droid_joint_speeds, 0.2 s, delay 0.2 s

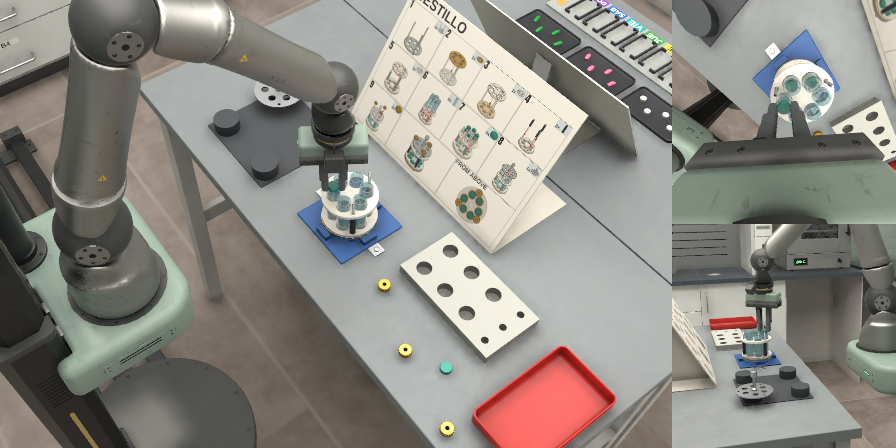R joints 27 12 15 124 -4 45 -65, 424 -88 968, 0 0 -100, 83 -56 0, 18. Torso joints 506. Base. Camera -67 -767 2004, 35 47 -81, 81 -59 0

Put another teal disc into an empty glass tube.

[-0.01, 0.03, -0.01, 0.02, -0.02, -0.06, 0.01, 0.87, 0.000, 0.000, 0.000, 0.00]
